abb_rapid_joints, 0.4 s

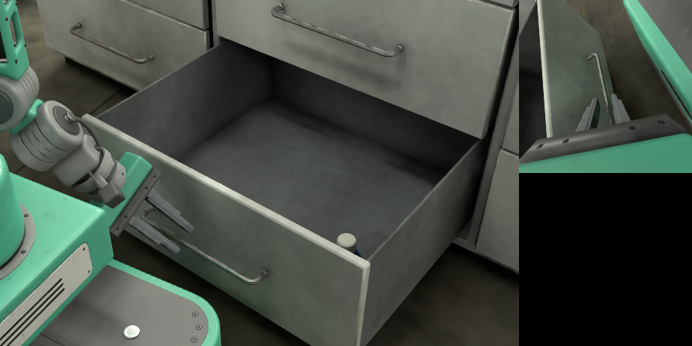R joints -30 36 24 130 38 -14 -36, 367 -59 218, 37 -48 -80, -86 15 -49, 27. Torso joints 23. Camera -274 -555 994, 68 37 -63, 48 -88 0
MoveAbsJ [-29.5,36.3,24.5,130.2,37.9,-13.6,-35.7], vmax, fine, tool0;
g_MoveTo 27.0;
Set_torso [22.8];

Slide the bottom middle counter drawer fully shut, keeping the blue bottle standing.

MoveAbsJ [-28.0,38.0,24.9,128.6,38.0,-15.0,-36.6], vmax, fine, tool0;
